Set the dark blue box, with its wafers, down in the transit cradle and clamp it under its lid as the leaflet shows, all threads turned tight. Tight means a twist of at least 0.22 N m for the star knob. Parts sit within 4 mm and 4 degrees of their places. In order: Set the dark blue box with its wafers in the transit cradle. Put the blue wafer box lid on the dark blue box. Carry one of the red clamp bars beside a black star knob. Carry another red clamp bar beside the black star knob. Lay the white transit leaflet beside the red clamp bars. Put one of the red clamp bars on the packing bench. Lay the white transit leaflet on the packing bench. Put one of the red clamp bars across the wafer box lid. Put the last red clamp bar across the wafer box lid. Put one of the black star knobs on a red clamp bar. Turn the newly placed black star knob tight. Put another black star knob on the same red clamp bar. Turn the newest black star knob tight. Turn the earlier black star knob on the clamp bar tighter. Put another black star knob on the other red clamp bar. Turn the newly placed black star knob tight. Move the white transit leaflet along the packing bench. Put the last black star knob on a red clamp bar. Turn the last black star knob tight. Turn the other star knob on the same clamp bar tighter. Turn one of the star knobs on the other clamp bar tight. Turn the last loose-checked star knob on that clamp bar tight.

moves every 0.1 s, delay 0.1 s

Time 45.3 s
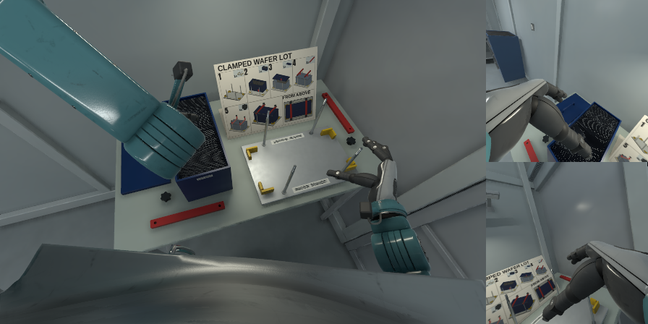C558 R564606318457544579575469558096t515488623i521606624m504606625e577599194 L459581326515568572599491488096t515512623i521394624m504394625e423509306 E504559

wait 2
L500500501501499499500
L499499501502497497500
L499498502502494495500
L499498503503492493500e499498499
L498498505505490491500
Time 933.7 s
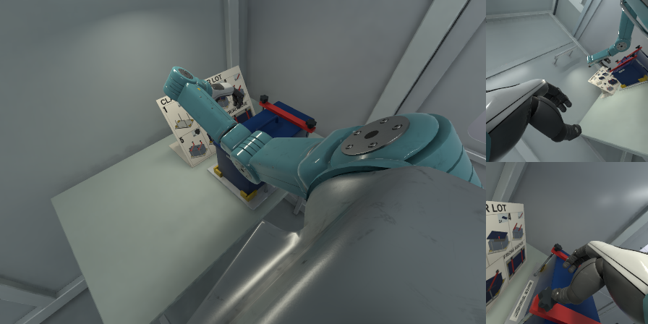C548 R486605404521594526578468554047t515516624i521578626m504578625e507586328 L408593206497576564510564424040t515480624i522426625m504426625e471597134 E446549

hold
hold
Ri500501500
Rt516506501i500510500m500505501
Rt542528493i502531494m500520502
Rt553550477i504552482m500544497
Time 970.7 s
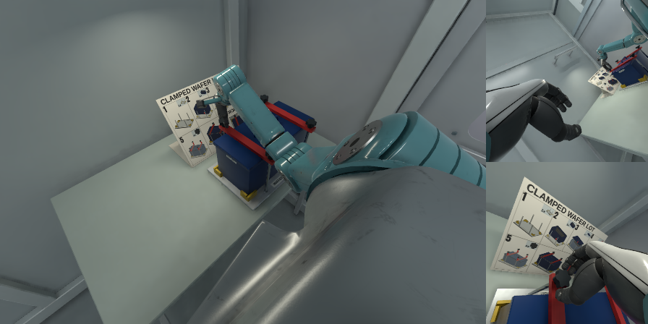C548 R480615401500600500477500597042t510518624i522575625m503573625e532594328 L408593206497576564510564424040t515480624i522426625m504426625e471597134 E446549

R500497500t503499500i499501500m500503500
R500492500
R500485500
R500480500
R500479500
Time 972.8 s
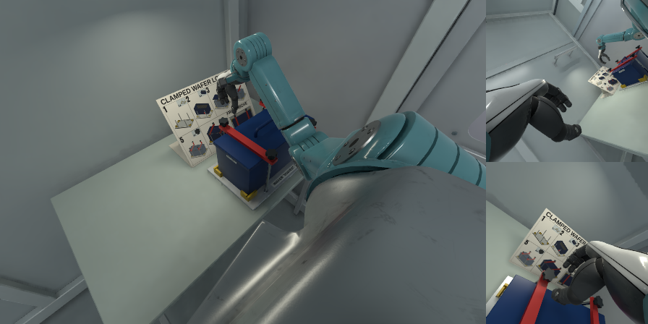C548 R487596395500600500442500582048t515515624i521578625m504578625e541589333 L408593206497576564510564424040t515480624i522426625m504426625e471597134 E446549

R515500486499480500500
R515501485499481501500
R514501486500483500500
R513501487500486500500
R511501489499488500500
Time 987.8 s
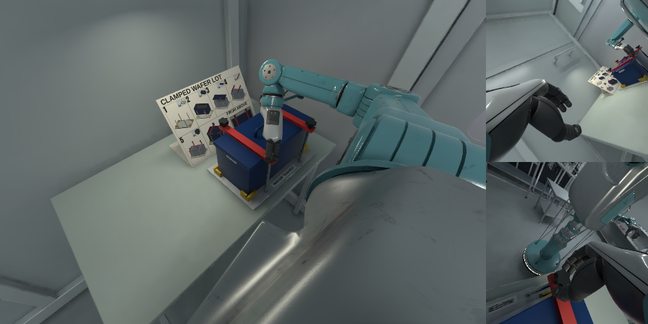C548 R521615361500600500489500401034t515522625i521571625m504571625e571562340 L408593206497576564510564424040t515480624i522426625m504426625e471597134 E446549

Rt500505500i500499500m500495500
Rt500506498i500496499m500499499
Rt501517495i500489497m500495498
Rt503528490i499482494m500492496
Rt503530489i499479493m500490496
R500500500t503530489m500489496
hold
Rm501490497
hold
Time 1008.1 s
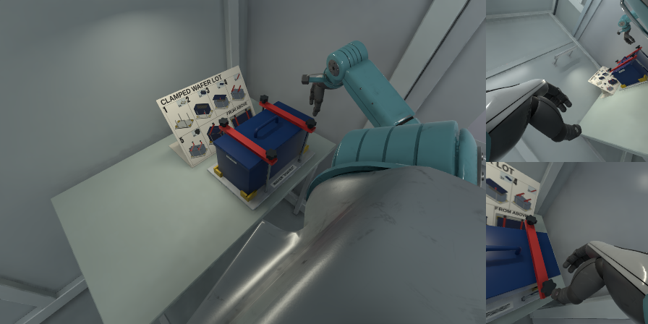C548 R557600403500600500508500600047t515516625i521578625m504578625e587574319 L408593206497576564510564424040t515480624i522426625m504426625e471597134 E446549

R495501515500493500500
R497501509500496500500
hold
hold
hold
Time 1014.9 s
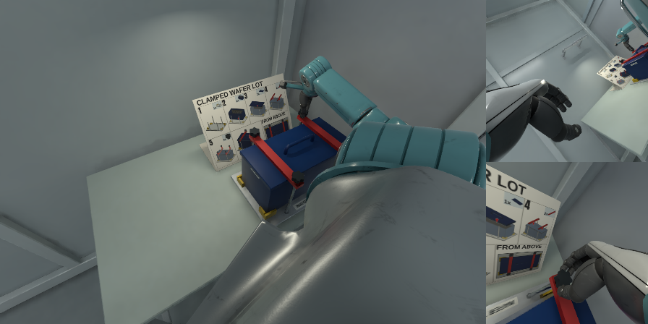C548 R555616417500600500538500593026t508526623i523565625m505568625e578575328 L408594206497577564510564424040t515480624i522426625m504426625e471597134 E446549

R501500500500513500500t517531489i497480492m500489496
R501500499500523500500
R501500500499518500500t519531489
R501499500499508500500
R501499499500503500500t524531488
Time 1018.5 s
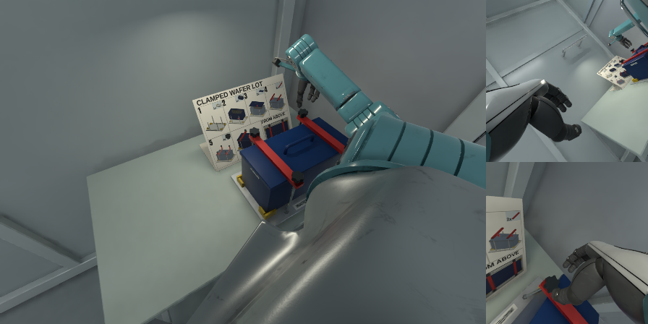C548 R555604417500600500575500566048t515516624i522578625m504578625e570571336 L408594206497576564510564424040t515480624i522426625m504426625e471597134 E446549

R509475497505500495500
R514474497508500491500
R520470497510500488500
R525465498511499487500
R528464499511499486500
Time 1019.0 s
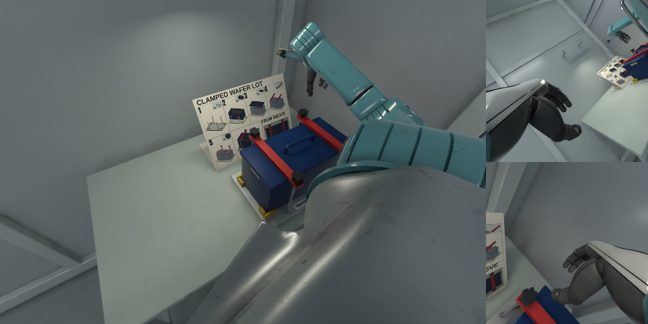C548 R563590416514598513573481565048t515516624i522578625m504578625e575568334 L408593206497576564510564424040t515480624i522426625m504426625e471597134 E446549

R529467499511500486500
R525473500511500488500
R519480501509500489500
R514489503507500492500
R510496504504500495500
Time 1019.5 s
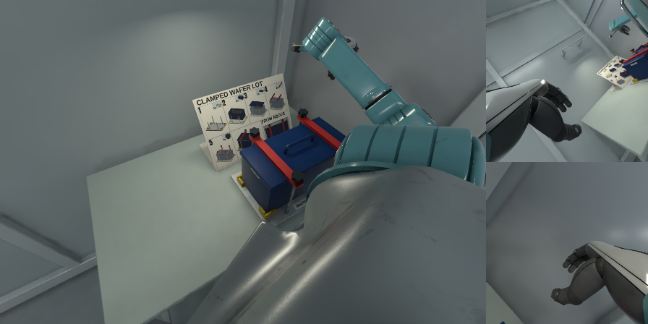C548 R576574417535588532565453559048t515516624i522578625m504578625e582568329 L408593206497576564510564424040t515480624i522426625m504426625e471597134 E446549

R505500503
R502500501501500499500
R500500500
hold
hold
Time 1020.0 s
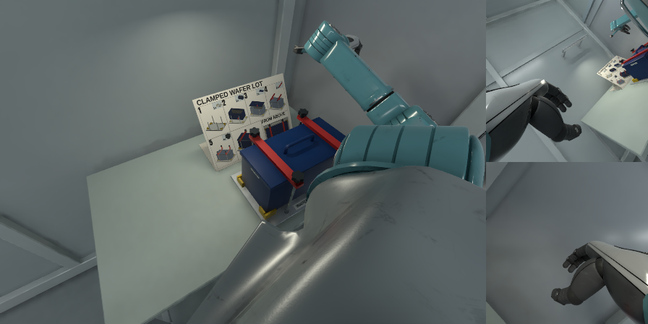C548 R578574418537587534564450558048t515516624i522578625m504578625e582568328 L408593206497576564510564424040t515480624i522426625m504426625e471597134 E446549

hold
hold
hold
hold
hold
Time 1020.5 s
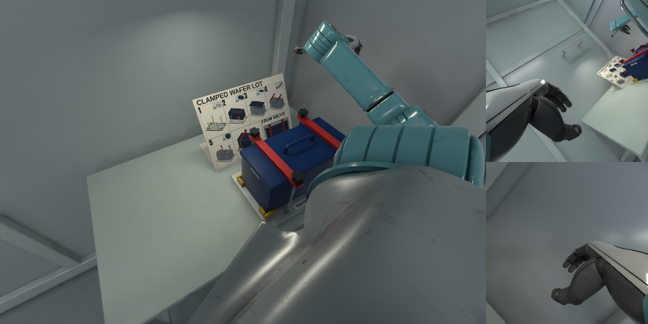C548 R578574418537587534564450558048t515516624i522578625m504578625e582568328 L408593206497576564510564424040t515480624i522426625m504426625e471597134 E446549

hold
hold
hold
hold
hold
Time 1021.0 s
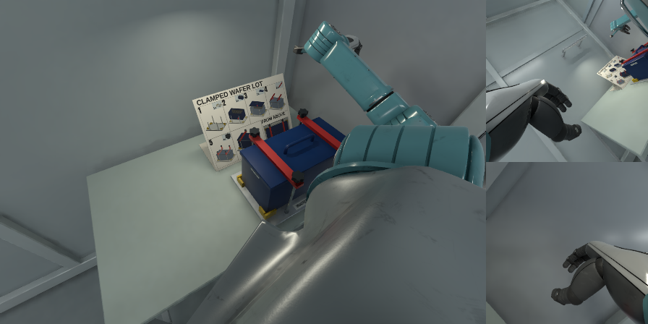C548 R578574418537587534564450558048t515516624i522578625m504578625e582568328 L408593206497576564510564424040t515480624i522426625m504426625e471597134 E446549

done
